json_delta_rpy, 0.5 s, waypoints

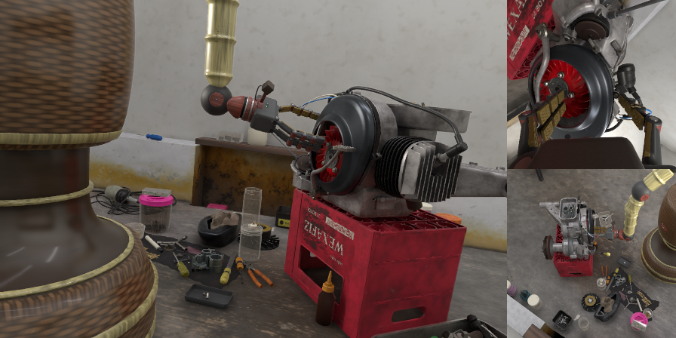R 618 -273 477, 73 -66 -19, 64 55 54, 110. Camera -237 -807 538, 74 65 -18, 67 -74 10

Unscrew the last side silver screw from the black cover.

{"arm": {"position": {"x": 1.5, "y": -0.5, "z": -10.3}, "rotation": {"roll": -0.1, "pitch": 0.0, "yaw": 0.0}}}
